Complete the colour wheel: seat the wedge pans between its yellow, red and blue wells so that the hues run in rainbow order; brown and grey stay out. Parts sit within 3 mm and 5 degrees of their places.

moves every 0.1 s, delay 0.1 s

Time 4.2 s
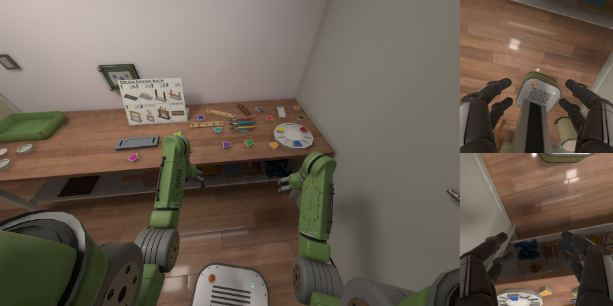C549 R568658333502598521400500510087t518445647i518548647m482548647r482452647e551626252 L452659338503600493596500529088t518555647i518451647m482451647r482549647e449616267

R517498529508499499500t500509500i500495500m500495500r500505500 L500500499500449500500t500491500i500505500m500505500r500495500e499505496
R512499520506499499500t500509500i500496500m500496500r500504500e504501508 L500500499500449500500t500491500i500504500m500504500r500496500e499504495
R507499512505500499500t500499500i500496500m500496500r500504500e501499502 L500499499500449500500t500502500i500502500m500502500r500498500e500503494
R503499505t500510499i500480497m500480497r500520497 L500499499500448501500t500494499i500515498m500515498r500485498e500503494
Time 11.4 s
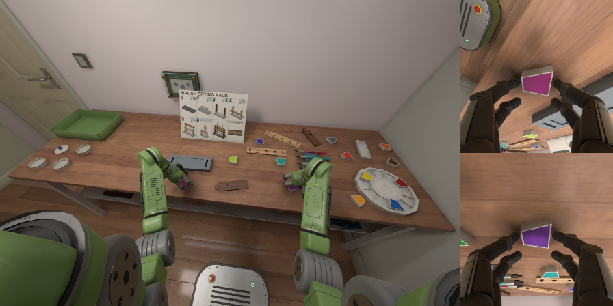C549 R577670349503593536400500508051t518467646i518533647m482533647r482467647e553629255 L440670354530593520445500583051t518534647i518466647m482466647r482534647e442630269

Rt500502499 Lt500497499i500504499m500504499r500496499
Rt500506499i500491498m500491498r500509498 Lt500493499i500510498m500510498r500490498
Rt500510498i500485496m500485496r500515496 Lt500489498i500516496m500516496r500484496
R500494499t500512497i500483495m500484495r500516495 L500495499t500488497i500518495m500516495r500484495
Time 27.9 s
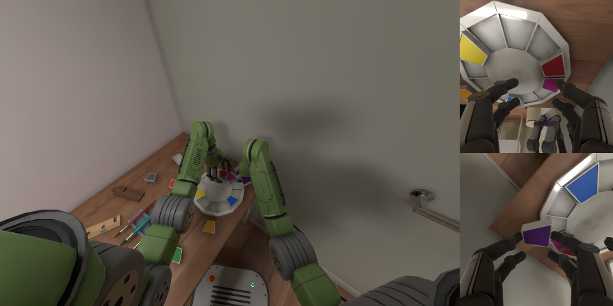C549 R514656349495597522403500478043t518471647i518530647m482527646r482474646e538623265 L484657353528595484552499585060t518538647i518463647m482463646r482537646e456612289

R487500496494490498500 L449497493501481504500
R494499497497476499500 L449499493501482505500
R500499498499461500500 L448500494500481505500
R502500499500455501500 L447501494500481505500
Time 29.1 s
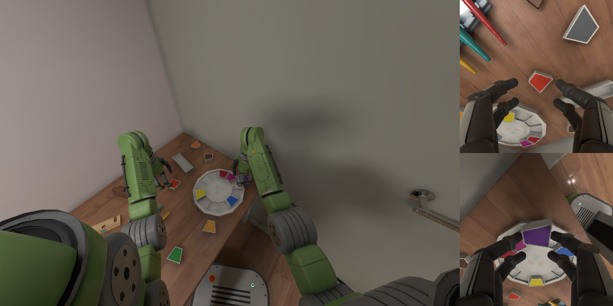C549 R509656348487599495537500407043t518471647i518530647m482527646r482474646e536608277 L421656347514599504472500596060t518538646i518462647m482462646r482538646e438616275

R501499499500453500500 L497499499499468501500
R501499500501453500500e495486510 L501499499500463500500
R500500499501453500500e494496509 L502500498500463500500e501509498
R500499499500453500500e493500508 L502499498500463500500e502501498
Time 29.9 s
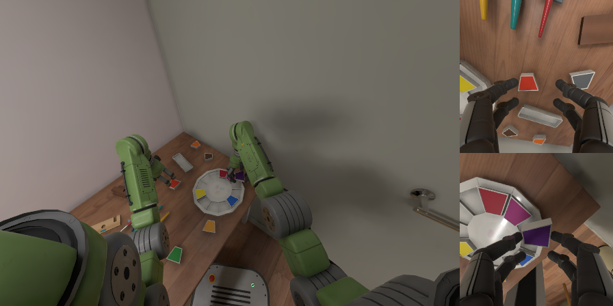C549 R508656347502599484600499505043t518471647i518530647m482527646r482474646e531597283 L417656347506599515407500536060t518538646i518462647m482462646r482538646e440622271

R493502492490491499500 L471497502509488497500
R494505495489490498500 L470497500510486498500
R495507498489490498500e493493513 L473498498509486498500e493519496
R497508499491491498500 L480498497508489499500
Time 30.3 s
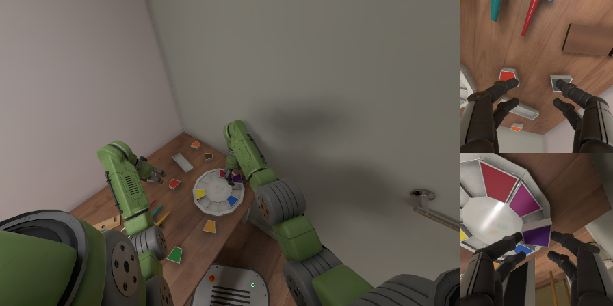C549 R506657345507595470598499520043t518471647i518530647m482527646r482474646e528592289 L405655348505596529402500517060t518538646i518462647m482462646r482538646e437627270

R499509500492493498500 L487498498506493500500
R500508500496496499500 L494499498503496500500
R501506499499498500500
R501503498
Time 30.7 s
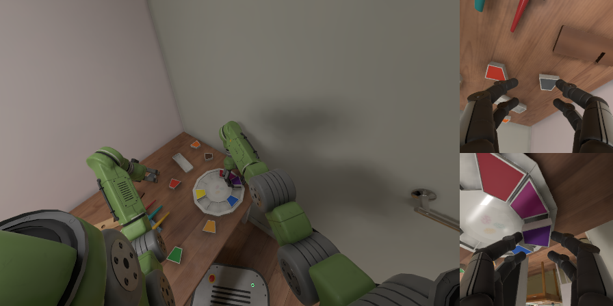C549 R505661344512592462596499529043t518471647i518530647m482527646r482474646e524592296 L400655348503593536400500508060t518538646i518462647m482462646r482538646e435632268

hold
L501499499
hold
hold
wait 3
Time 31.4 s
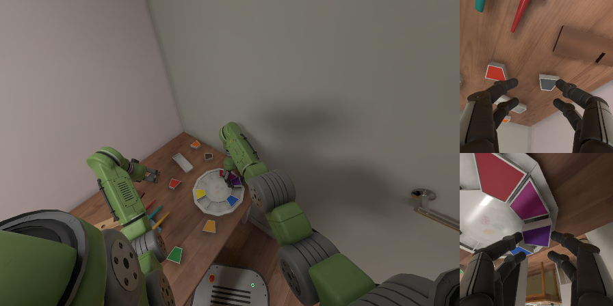C549 R505662344512592462596500529043t518471647i518530647m482527646r482474646e524592296 L400655348503593536400500508060t518538646i518462647m482462646r482538646e435632268

hold
R502499499 L501499499
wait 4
Re500503501
hold
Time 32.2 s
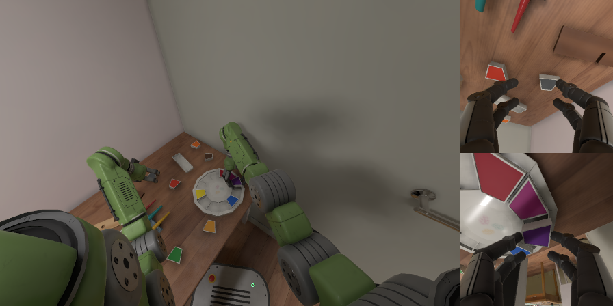C549 R505662344512592462596500529043t518471647i518530647m482527646r482474646e524592296 L400655348503593536400500508060t518538646i518462647m482462646r482538646e435632268

hold
hold
hold
R500503498500500501500
R500507498e500511501 Le500499501
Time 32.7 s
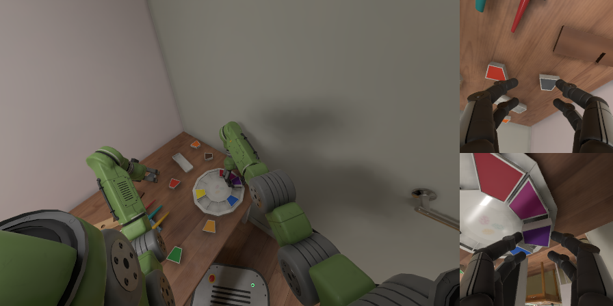C549 R505661344512592462596500529043t518471647i518530647m482527646r482474646e524592296 L400654348503593536400500508060t518538646i518462647m482462646r482538646e435631268

R501508499e500513501 Le500498501
R501508499
R501506499
R500504499
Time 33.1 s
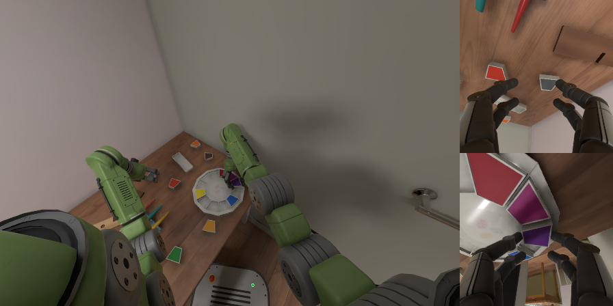C549 R505664344511592462596500529043t518471647i518530647m482527646r482474646e524596296 L400654348503593536400500508060t518538646i518462647m482462646r482538646e435630268

hold
R501500498
hold
hold
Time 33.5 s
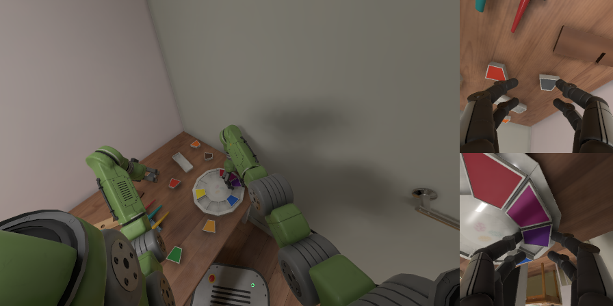C549 R505666345511592462596500529043t518471647i518530647m482527646r482474646e524597296 L400654348503593536400500508060t518538646i518462647m482462646r482538646e435631268

hold
Rt500501499i500498499 L496499494500498501500
Rt500499500i500499500 L489498487500495501500
Ri500501500m500501500r500499500 L480498477500492500500
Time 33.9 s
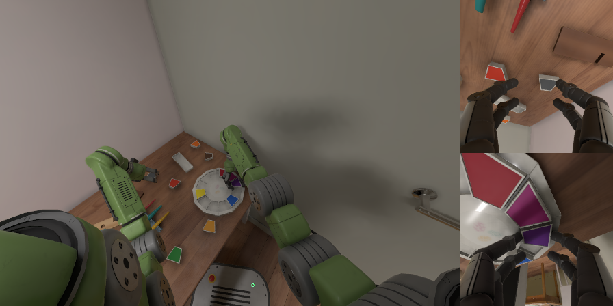C549 R505666344511592462596500529043t518471647i518530647m482527646r482474646e524597296 L399654347502593536400500507060t518538646i518462647m482462646r482538646e435631267

R501498498t500498500i500502500m500502500r500498500 L472499469500490500500
R501493498t500498500i500503500m500503500r500497500 L468499466500489500500
R500487498t500497500i500504500m500504500r500496500 L467499465500488500500
R498480494503502501500t500493500i500507500m500509501r500491501 L467500465499488500500
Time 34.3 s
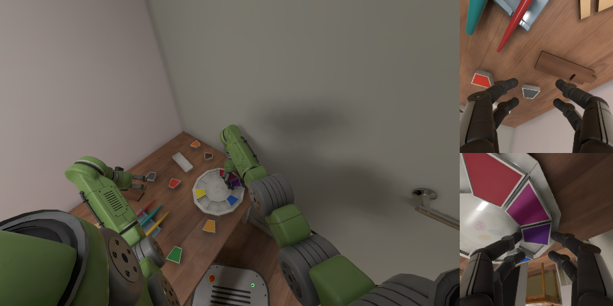C549 R505665344511592462596500529047t518469647i518532647m482529646r482472646e524597296 L387653335497593536400500492060t518538646i518462647m482462646r482538646e435631262

R496477488506505501500i500505500r500491501 L467499465499489501500
R493481479508507502500 L468499464499489501500
R490486473510509502500m500503500 L468499464500488500500
R489492474511510502500 L467499465500488500500
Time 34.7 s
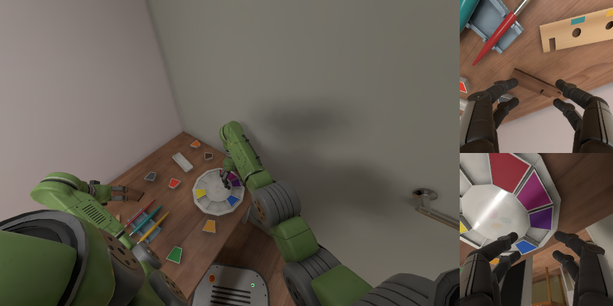C549 R503656340507595469597500523059t518462647i518538647m482536647r482463647e527596287 L372653320491593535403500475060t518538646i518462647m482462646r482538646e433631258

R490498480510509502500 L467499465499488501500
R492501487508507501500 L467499465499488501500
R495501492505508500500e503507486 L468499465500489501500
R498500495502522500500e504503492 L468500466500489501500e494498497
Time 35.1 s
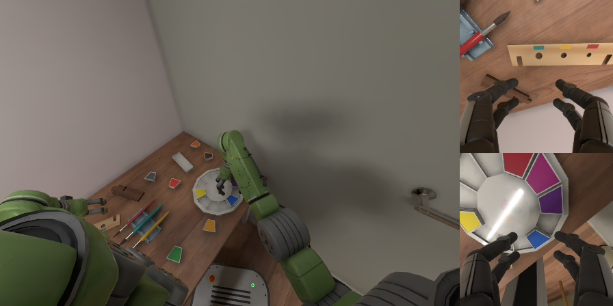C549 R498655332502599484600500510060t518462647i518538647m482538647r482462647e529604273 L357653305485593533409500458060t518538646i518462647m482462646r482538646e428631257

R501499498501537501500e503501498 L469500466499488500500e485497496
R502500499500544501500 L471498468499488500500
R502500499500546500500 L475498472500489501500
R502500498500546500500 L483499480500491501500
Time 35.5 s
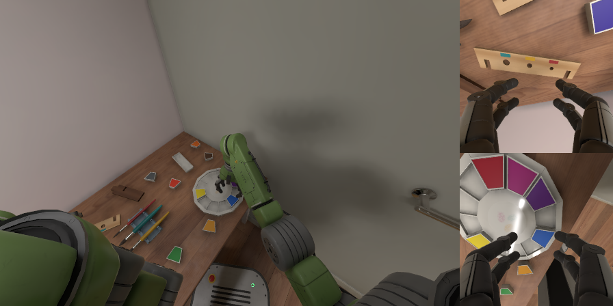C549 R497655331494599487593501462060t518462647i518538647m482538647r482462647e532607270 L342654291480594529418500443060t518538646i518462647m482462646r482538646e422630254

R501500498500546500500 L490499488499494500500
R501499498499546500500 L496499494499497500500
R501500499500545500500
R501500499500545500500
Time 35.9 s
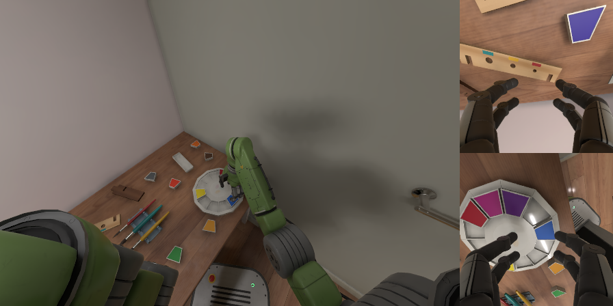C549 R497655331488599494546500411060t518462647i518538647m482538647r482462647e534615267 L337654285477594527424500435060t518538646i518462647m482462646r482538646e419629254

R501499498500546500500e502510491
R501499498500546500500
R500500498500542501500
R497499498501528503500
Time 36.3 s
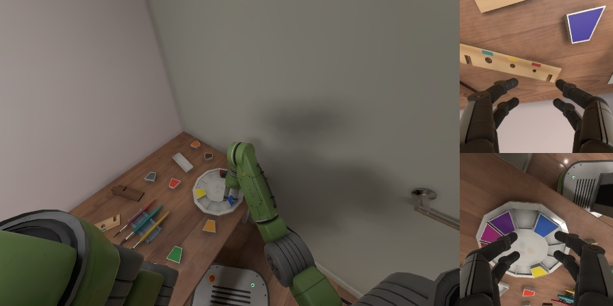C549 R498655331487599503479501402060t518462647i518538647m482538647r482462647e535621263 L337654285477594526424500435060t518538646i518462647m482462646r482538646e419629254

R494498497502512506500
R493498495505506509500
R493498494507506512500
R495498494506506511500
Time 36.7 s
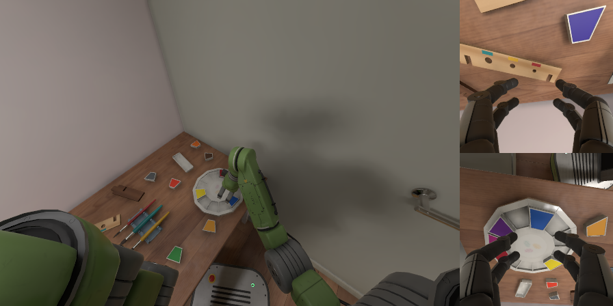C549 R495654330480597512452501412060t518462647i518538647m482538647r482462647e536627259 L337654285477594526424500435060t518538646i518462647m482462646r482538646e419629253

R497498495504504507500
hold
R500499499500500502500
R501499500500500501500
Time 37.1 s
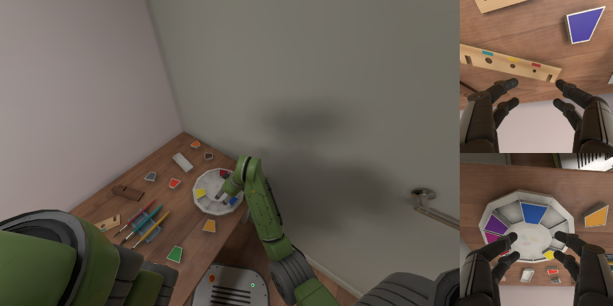C549 R493654329470594519447501415060t518462647i518538647m482538647r482462647e538632255 L337654285477594527424500435060t518538646i518462647m482462646r482538646e419629254

hold
B500500501
B496497509
B490492523
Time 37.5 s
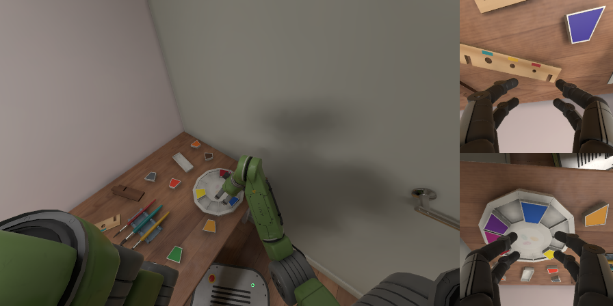C549 R493654329470593519447500415060t518462647i518538647m482538647r482462647e539632254 L337654285477594526424500435060t518538646i518462647m482462646r482538646e419629254

R501499497 B483487540
B478483553
B474479562
B473477567
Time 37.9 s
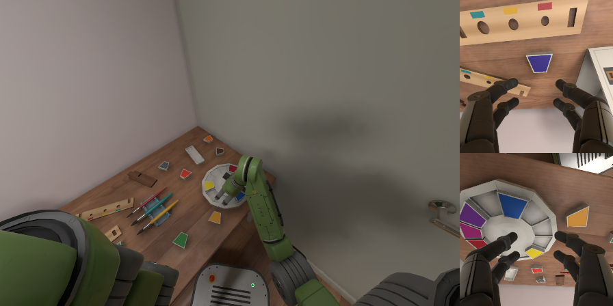C549 R493654328470593519447500415060t518462647i518538647m482538647r482462647e539632254 L337654284477594526424500435060t518538646i518462647m482462646r482538646e419629256

B473478567
B475480562
B479482553
B484486541
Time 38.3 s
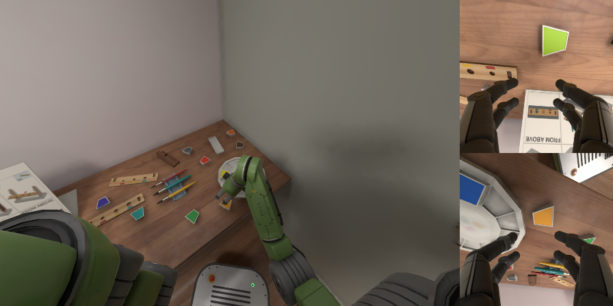C549 R493654329470593519447500415060t518462647i518538647m482538647r482462647e538632256 L337654285477594527424500435060t518538646i518462647m482462646r482538646e419629257

B490492526
hold
hold
hold
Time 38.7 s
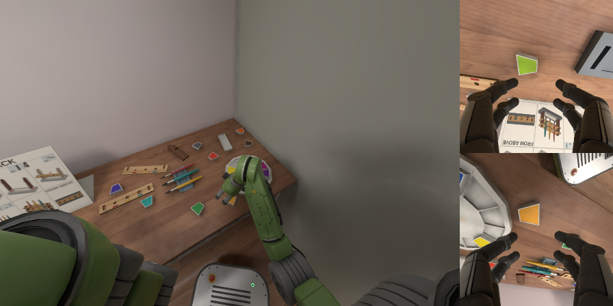C549 R492654329470593520447500415060t518462647i518538647m482538647r482462647e538632256 L336654285477593527424500435060t518538646i518462647m482462646r482538646e418629255

hold
hold
hold
hold
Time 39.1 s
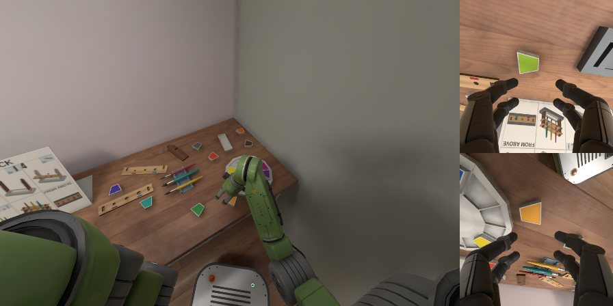C549 R493654329470593519447500415060t518462647i518538647m482538647r482462647e539632254 L337654285477594526424500435060t518538646i518462647m482462646r482538646e419629254

hold
hold
hold
hold
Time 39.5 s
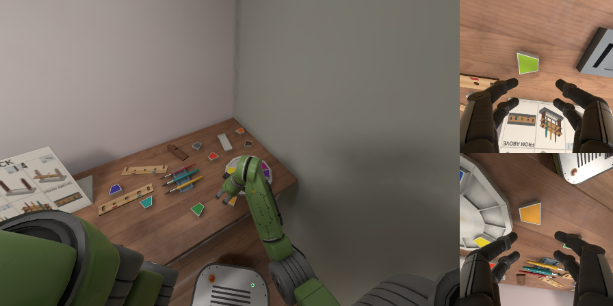C549 R493654329470593519447500415060t518462647i518538647m482538647r482462647e539632255 L337654285477594526424500435060t518538646i518462647m482462646r482538646e419629254

hold
hold
R506506501 L506504504501500500500
R509515503500501500500 L511512509501501500500
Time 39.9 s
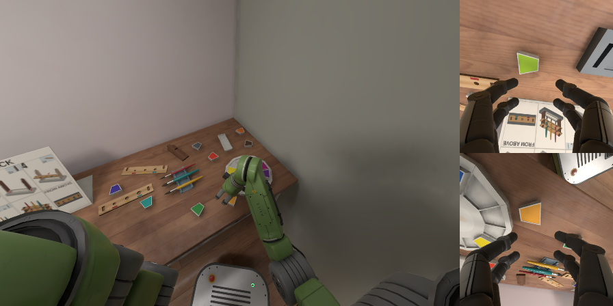C549 R493654329470593519447500415060t518462647i518538647m482538647r482462647e539632255 L337654285477594527424500435060t518538646i518462647m482462646r482538646e419629254

R508527502 L510526507
R505534501500501500500 L506535504
R502529499 L503531501
R500518499 L501519499
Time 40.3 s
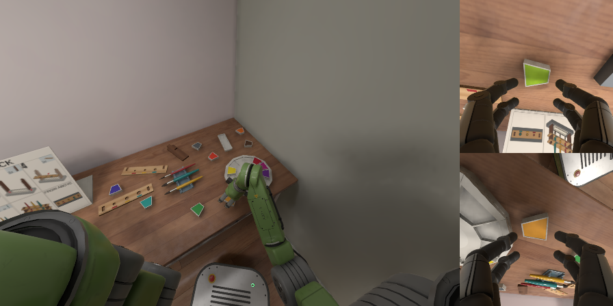C549 R495666330470594519446500416060t518462647i518538647m482538647r482462647e540636252 L340666288477594527423500436060t518538646i518462647m482462646r482538646e424634253

R500508499 L500508499
L501502499
hold
hold
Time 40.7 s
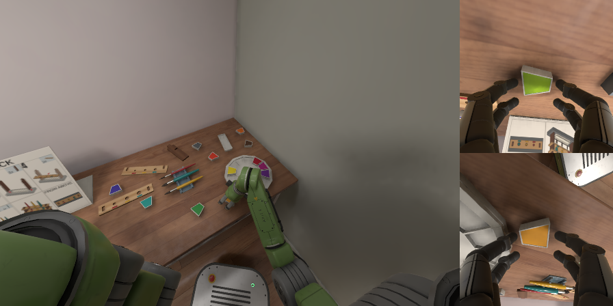C549 R495670330470593519446500416060t518462647i518538647m482538647r482462647e541638251 L340670288477593527423500436060t518538646i518462647m482462646r482538646e426636253

R502500500t500503500i500497500m500497500r500503500 Lt500497500i500503499m500503500r500497500
Rt500505500i500495500m500495500r500505500 Lt500492500i500505499m500505500r500495500
Rt500505500m500495500r500505500 Lt500495500i500505500
R501499500t500505500i500494500m500495500r500505500 Lt500495500i500505500m500505500r500495500
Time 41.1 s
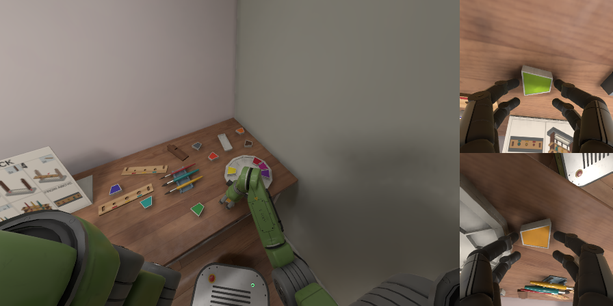C549 R496670330470593519445500416054t518465647i518535647m482535647r482465647e541638251 L340670288477593527423500436052t518534646i518465646m482465646r482535646e426636253

Rt500505500i500494500m500495500r500505500 Lt500496500i500505500m500505500r500495500
Rt500503499i500495499m500496499r500504499 Lm500505500r500495500
Rt500507499i500490498m500490498r500510498 Li500505499m500505499r500495499
R501498499t500502499i500497499m500498499r500502499 L501497499t500493499i500511498m500510498r500490498
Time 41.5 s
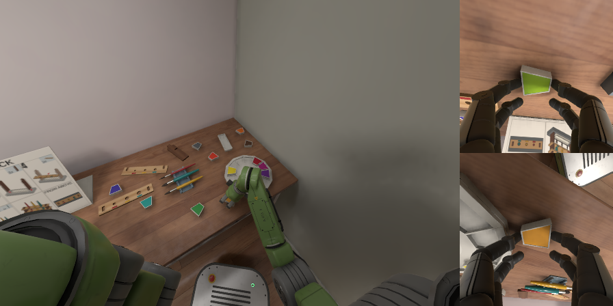C549 R496670331470593519445500416044t518470647i518530647m482530646r482470646e541638251 L340670288477593527423500436044t518530646i518470646m482470647r482530647e426636253

R501490499t500507499i500491498m500493499r500507499 L501490499t500489497i500517496m500515496r500485496
R501480500t500510498i500486497m500490498r500510498 L501480500t500488497m500513496r500487496
R503470508500501500500m500491498r500509498 L503470506500501500500m500508498r500492498
R505465518499503499500t500508498i500488497m500495499r500505499 L506464514500504500500t500492498i500511498m500499501r500501501
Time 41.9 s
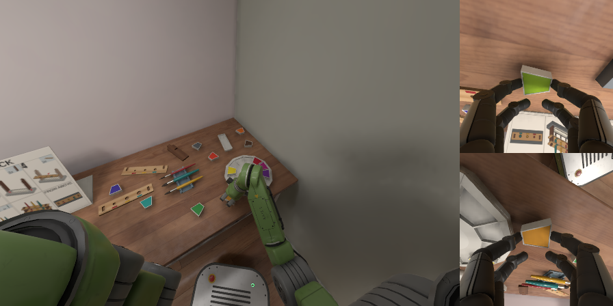C549 R496666331470593520445500416041t518471647i518529647m482523645r482477645e541636252 L341666288477593527423500436041t518529646i518472646m482483643r482517643e425635253

R508473533498508497500t500506499i500491498m500502501r500498501 L514472527500509500500t500494499i500508499m500494503r500506503
R510486547496513495500t500505499i500493499m500505502r500495502 L521485539500514500500t500495499i500506499m500493502r500507502
R512494552495515494500t500504499i500494499m500506501r500494501 L527493543500517500500t500496500i500505500m500493502r500507502
R514497551495516494500t500504499i500495499m500505501r500495501 L530496543501519500500m500495501r500505501
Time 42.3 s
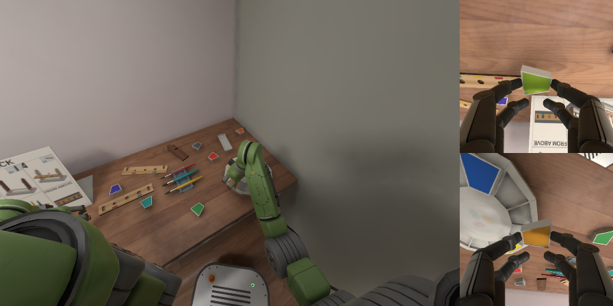C549 R500655348478596519434499425042t518471647i518529647m482521645r482479645e536629267 L348654302481593530414499449042t518529646i518471647m482479645r482521645e423631257

R515500546495516494500t500503499i500496499m500504500r500496500 L532498540501519500500t500497500i500504499m500496501r500504501
R513500539495515495500m500503501r500497501 L533498538501519500500i500504499m500497501r500503501
R510500528496513496500r500497501 L535498536501519499500t500498499
R507500516497513497500t500502500i500497500m500502501 L538499534500519499500m500498500r500502500
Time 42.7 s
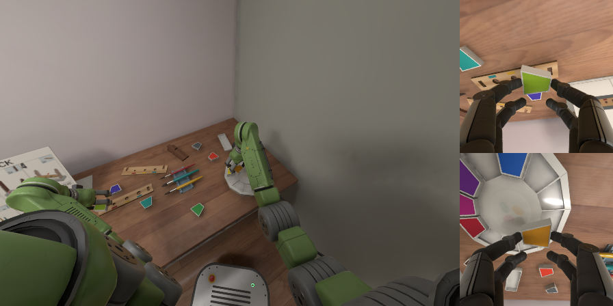C549 R506655366490599513419499442043t518471647i518529647m482526646r482475646e533618286 L362654320491593535403499476043t518529647i518470647m482475646r482525646e426630261

R503500506499526498500 L539499531500519500500i500503499
R501499500500542499500 L540499529501519500500
R500499498501548500500m500501500r500499500 L541498527501519499500t500498500m500499500r500501500
R500500499501549500500 L543498526501519499500t500497500i500505499m500501500r500499500
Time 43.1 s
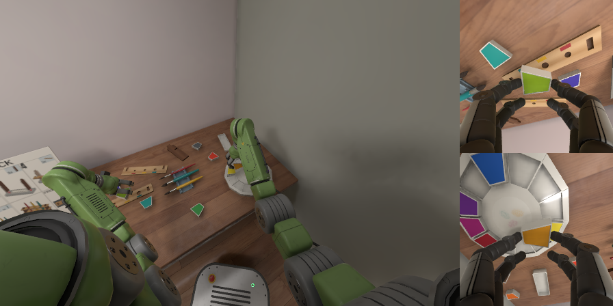C549 R507655369498599513401500486043t518470647i518530647m482527647r482473647e530615290 L380654334501593536400499505043t518529647i518470647m482473646r482527646e429630264

R500500499501550500500 L545499523501518500500t500495499i500507499m500503499r500497499
R501499501501547500500 L545499521500518500500
R504498509504530498500i500497499 L545499518500519499500t500496499i500506499m500502500r500498500
R506499518507512496500 L546499515501519499500t500497499i500505499m500500501r500500501
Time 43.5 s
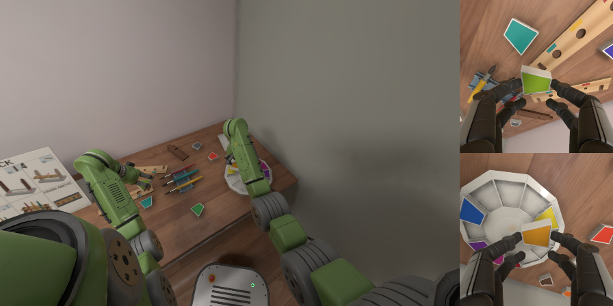C549 R507655370509599513415501553043t518470647i518530647m482527647r482473647e527615292 L400654345511594534405500532042t518529647i518470647m482476645r482525645e433629267

R508505525511504493500 L544498511501519500500m500498501r500502501
R509511527513502492500 L540498508500518500500i500504499
R506513518509501494500 L530499504500515499500t500498500m500498500r500502500
R503513507505501497500 L519499501500510499500i500503500
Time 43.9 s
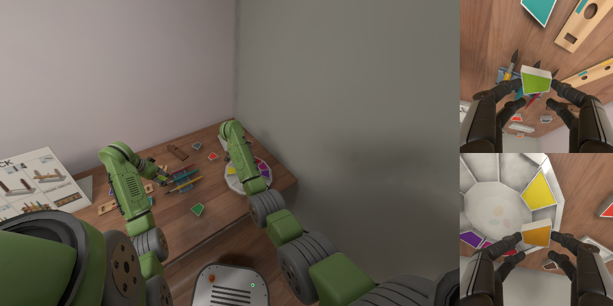C549 R511658382520594526420501559043t518470647i518530647m482527647r482473647e525615294 L418654349520594529418500557043t518529646i518470647m482474646r482526646e437629269

R501508501 L509499499500505499500
hold
Lm500499500r500501500
hold
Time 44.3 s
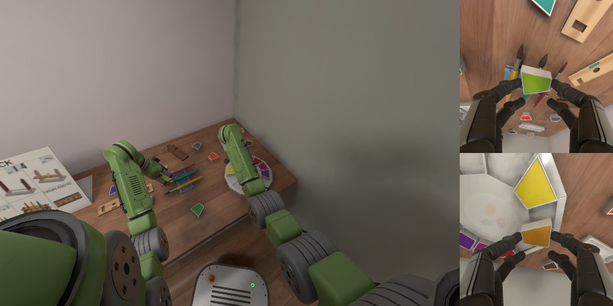C549 R511661383522593529420500560043t518470647i518530647m482527647r482473647e524616294 L422654349523593528422500563043t518529647i518470647m482473646r482527646e438628269

L501499499
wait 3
R495499496501499500500
R489499493502499499500
R488500493
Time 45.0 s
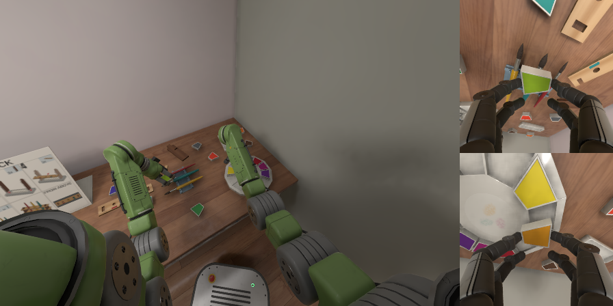C549 R510661382522593529420500559043t518470647i518530647m482527647r482473647e524617293 L422654349523593528422500563043t518529647i518470647m482473646r482528646e438628269

R491500495502500499500
R495499497
hold
hold
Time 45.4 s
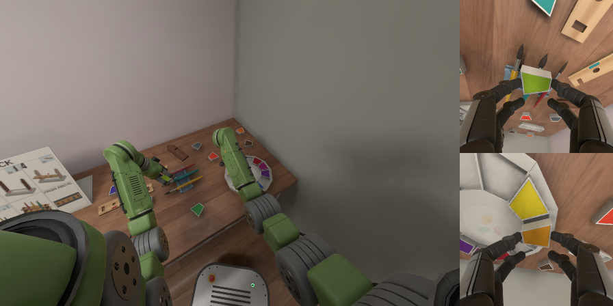C549 R506662381523592532419500559043t518470647i518530647m482527647r482473647e522618291 L422654350523593528422500563043t518529647i518470647m482473646r482528646e438628269

hold
hold
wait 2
R501503498
R501507498
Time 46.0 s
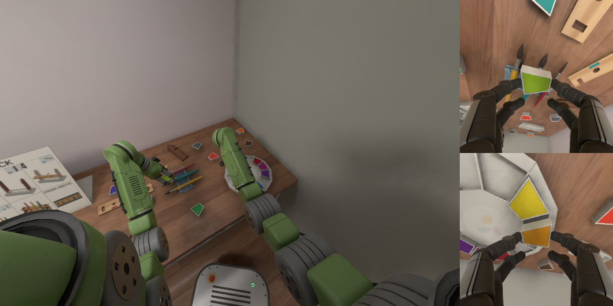C549 R506662381523592532419500559043t518470647i518530647m482527647r482473647e522618291 L422654350523593528422500563043t518529647i518470647m482473646r482528646e438628269

R501508498
R501507499
R501506499
R501503499
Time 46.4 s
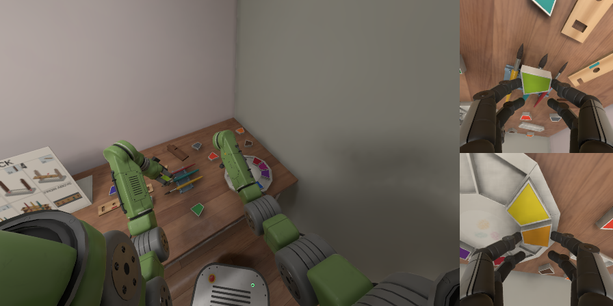C549 R506665380523592531419500559043t518471647i518530647m482527647r482473647e522619290 L422654349523593528422500563043t518529647i518470647m482473646r482528646e438628269

R501501499
hold
hold
Rt500501500i500498500
Ri500499500 L501499499501500501500
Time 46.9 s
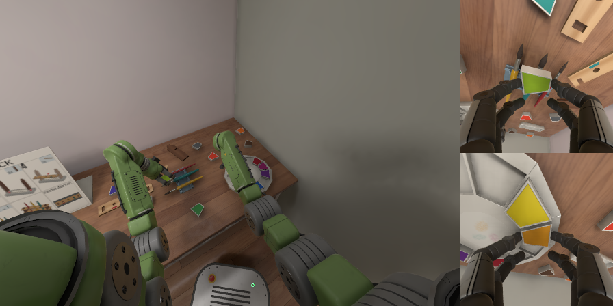C549 R506666380523592532419500559043t518470647i518530647m482527647r482473647e522619290 L422654350523593528422500563043t518529647i518470647m482473646r482528646e438628269

Rt500499500i500501500
R501498499t500499500i500502500m500502500r500498500 L502499499500501500500
R501492499500499500500t500498500i500502500m500503500r500497500 L510499500499504500500
R501485497500498500500t500497500i500503500m500504500r500496500 L521499501498508502500
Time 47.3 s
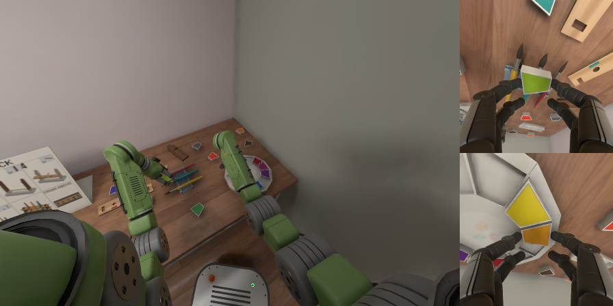C549 R506666380523592532419500559046t518469647i518531647m482528647r482472647e522619290 L422654350523593528423500564043t518529647i518470647m482473646r482528646e438628269

R503481491499494500500t500494500i500505500m500507500r500493500 L536499502498512503500
R506481484499490500500t500493500i500506500m500508500r500492500 L549499503497515503500
R507484479500486500500t500495500 L554499504497517503500
R508488475500483500500 L555499504497518504500
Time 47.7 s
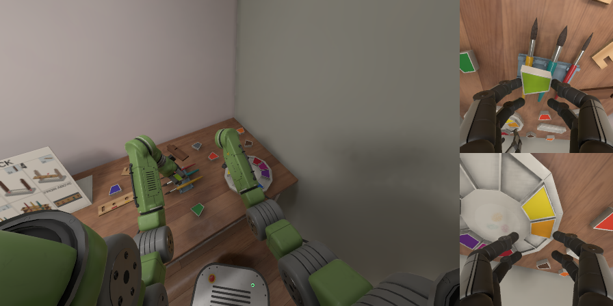C549 R507658376519592534413500549057t518463647i518536647m482535647r482465647e524621288 L439654351523595519437500577043t518529647i518470647m482473646r482528646e442627270

R509492473499482500500 L554499504498518504500
R509494472499482500500 L553500503498517504500
R508496472499482500500 L552500503498517504500
R508497471499482500500 L551500503498518504500
